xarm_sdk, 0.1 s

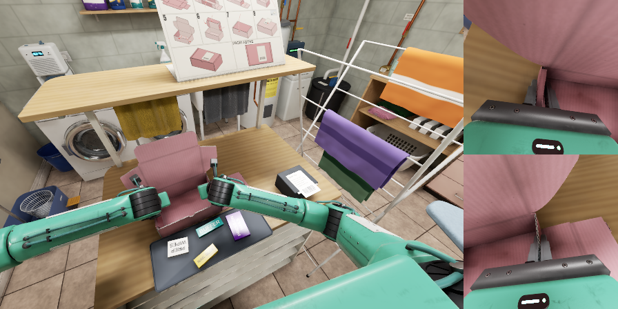R 608 -63 38, 71 9 -70, 13 -99 0, 2. L 576 153 30, 54 12 -84, 21 -98 -1, 16. Base. Camera 135 -22 636, 71 -20 -67, -27 -96 0
right.set_servo_cartesian([608.1, -62.6, 38.4, 179.7, -45.6, 7.7])
right.set_gripper_position(17)
left.set_servo_cartesian([576.0, 153.5, 30.1, -179.5, -33.4, 11.9])
left.set_gripper_position(126)
base.move(0.0, 0.0, 0.0)

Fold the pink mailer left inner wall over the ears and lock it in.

right.set_servo_cartesian([609.2, -63.9, 37.4, 179.3, -46.2, 7.5])
right.set_gripper_position(0)
left.set_servo_cartesian([575.9, 157.4, 30.6, -177.9, -33.8, 11.0])
left.set_gripper_position(70)
base.move(0.1, -0.2, 0.0)
